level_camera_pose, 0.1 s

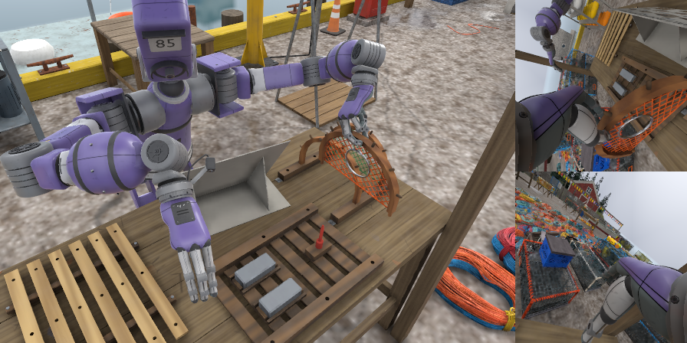R -90 578 406, 8 96 -26, 38 -27 -89, 96, tips 15 -12 123, 21 106 124, 4 106 125, -13 107 122. L 292 573 834, 41 84 -35, 79 -14 60, 15, tips 15 -31 125, 24 -60 126, 7 -61 125, -10 -43 55. Base. Camera 962, 1 64 77, 100 -2 0
R478644351508596474538473411096t500500500i500500500m500500500r500500500 L573643458541584465579486560015t500500500i500500500m500500500r500500500 B500500500

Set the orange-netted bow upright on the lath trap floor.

R477644351 L571657453536584460579496561000t502481494i498511496m499507497r500501501
